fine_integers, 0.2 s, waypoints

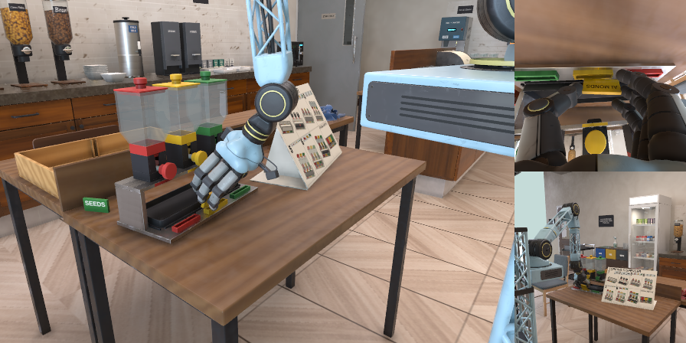R 564 267 66, 47 31 -83, -40 91 11, 65, tips 0 -43 176, 30 35 177, 0 46 179, -30 34 177. Base. Camera -181 686 409, 76 -56 -33, -59 -81 -1
56393,26650,6589,-4923,25284,3055,6510,0,-4251,17616,3034,3494,17748,0,4589,17874,-3034,3423,17736,0,0,0

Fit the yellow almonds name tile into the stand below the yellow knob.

56293,26257,6211,-5019,25329,3159,5045,0,-3651,17516,3034,3470,17749,0,3426,17713,-3034,3523,17736,-1,0,0
